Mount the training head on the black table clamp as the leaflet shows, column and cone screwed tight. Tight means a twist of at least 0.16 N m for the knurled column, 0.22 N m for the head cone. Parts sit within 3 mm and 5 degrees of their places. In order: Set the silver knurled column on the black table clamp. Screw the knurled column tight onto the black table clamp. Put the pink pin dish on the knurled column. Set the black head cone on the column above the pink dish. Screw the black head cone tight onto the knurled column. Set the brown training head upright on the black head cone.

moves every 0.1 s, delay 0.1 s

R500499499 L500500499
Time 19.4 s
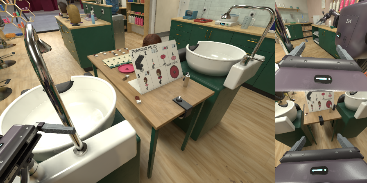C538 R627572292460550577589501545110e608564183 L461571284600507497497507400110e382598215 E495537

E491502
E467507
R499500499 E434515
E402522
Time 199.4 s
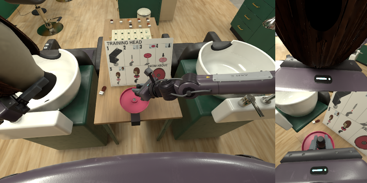C558 R495641341437564544557499582023e605562296 L429575312559489580581500441058e380531199 E496557

R497517496e493509504
R500515498500499501500
R502509498
R502502499500500500500
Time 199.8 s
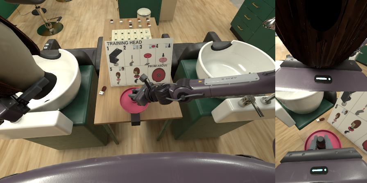C558 R493648340436564542555500584023e603565297 L429575312559489580581500441058e380531199 E496557

hold
hold
hold
R501501500
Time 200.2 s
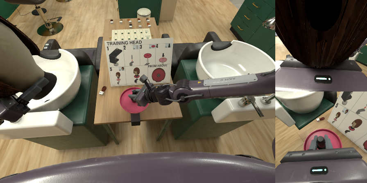C558 R493648340436564542555500584023e603565297 L429575312559489580581500441058e380531199 E496557

R501502500
R501503500
R501504499
R501504499
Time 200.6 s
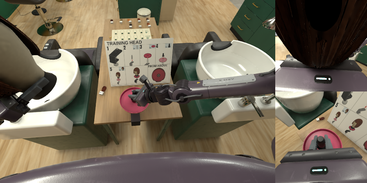C558 R492650340436564542555500584023e602566298 L429575312559489580581500441058e380531199 E496557

R502503499
R502504498
R502504498
hold
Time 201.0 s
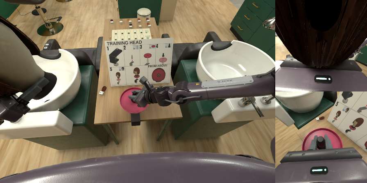C558 R492651340436564542555500584023e602567298 L429575312559489580581500441058e380531199 E496557

R502499499
R502499498
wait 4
R502499498500500500536
hold
hold
hold
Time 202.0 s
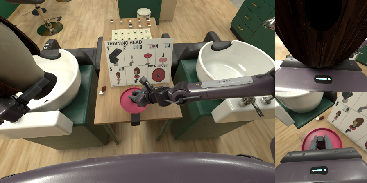C558 R493651340436564542555500584023e602567297 L429575312559489580581500441058e380531199 E496557

hold
hold
hold
hold
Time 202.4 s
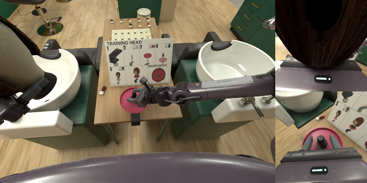C558 R493651340436564542555500584059e602567298 L429575312559489580581500441058e380531199 E496557

hold
R502500498499498496500
R502501498498496491500
R503501497497493484500
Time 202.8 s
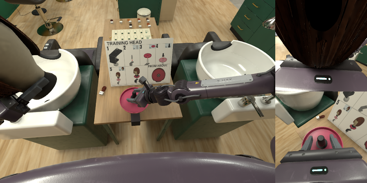C558 R493652340439569539552498585059e600565299 L429575312559489580581500441058e380531199 E496557

R504503496495489477500
R505502497496483475500
R505502496497478476500
R505503495499472479500
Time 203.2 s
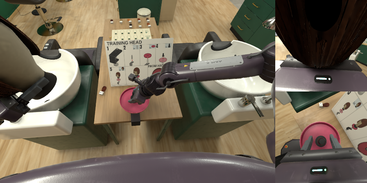C558 R494653339459589522527488596059e588556308 L429575312559489580581500441058e380531199 E496557

R505503495501467483500
R505503496501465485500e465480511
R504503497501465485500
R504503497501464485500
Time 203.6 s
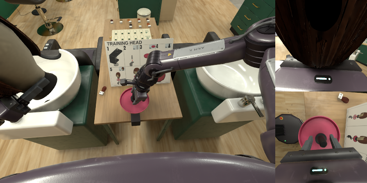C558 R496656337478597505465488593059e573548313 L430576312559489580581500441058e380531199 E496557

R504504497501464486500
R504502498501467487500
R505501498501471488500
R505501498501478491500
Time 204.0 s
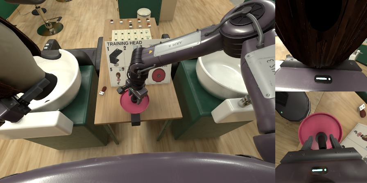C558 R498657337496600500425497566059e558542314 L430576312559489580581500441058e381531199 E496557

R503501499501485494500
R502500499500492497500
R502499499500498499500
hold
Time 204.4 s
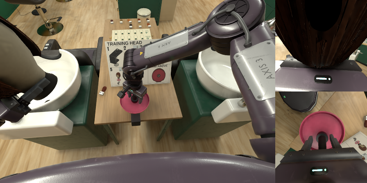C558 R498658337501600500418501558059e552541314 L430576312559489580581500441058e380531199 E496557

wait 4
R501500498
hold
hold
R501499499
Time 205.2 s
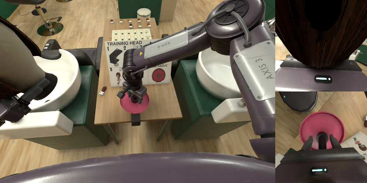C558 R498658337501600500418501558059e552541314 L430576312559489580581500441058e380531199 E496557

R501499499500500500492
R500499500
R499499502
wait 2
R501499499500500500484
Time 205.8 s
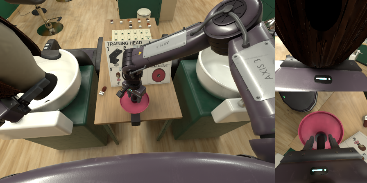C558 R497658337501600499418501558051e552541314 L430576312559489580581500441058e380531199 E496557

hold
R501499499
hold
R501499499501502501493
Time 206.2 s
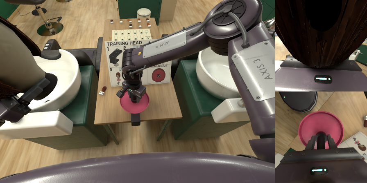C558 R497658337501600499419501558041e551542314 L430576312559489580581500441058e380531199 E496557

R501499499501518501504
R501499499500539500500
R501499499500550500500
R501499499501553500500
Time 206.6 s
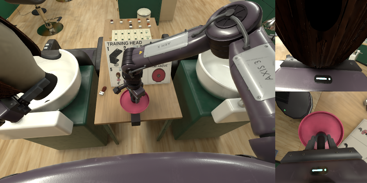C558 R497658337501600499456501590041e555546314 L430576312559489580581500441058e380531199 E496557

R501499499501553500500
R501499499501553500500
R501499499501553500500
R501499499501553500500
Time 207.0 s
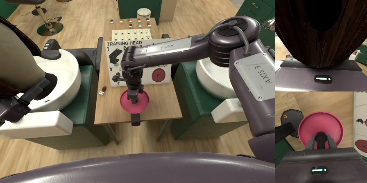C558 R497658337501600499544500590041e558553314 L430576312559489580581500441058e380531199 E496557

R501499499501553500500
R501499499501553500500
R501499499501553500500
R501499499501553500500e502510499
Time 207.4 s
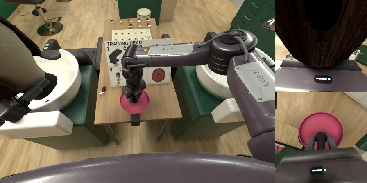C558 R497658337500600499595500530041e561560314 L430576312559489580581500441058e380531199 E496557

R501499499501553500500
R501499499500553500500e497506500
R501499499500553500500
R501499499500553500500e498501500
